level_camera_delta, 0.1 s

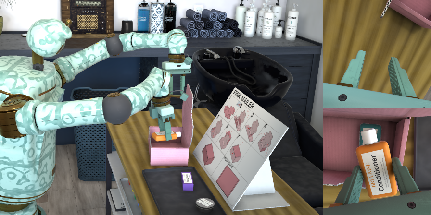R 40 634 1583, 16 99 5, 36 -1 -93, 46. L 83 552 1866, 4 99 -12, -94 -1 -33, 38. Base. Camera 741, 1 32 95, 100 -4 0

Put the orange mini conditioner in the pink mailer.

R499502542500525499498 L500500500 B500500500
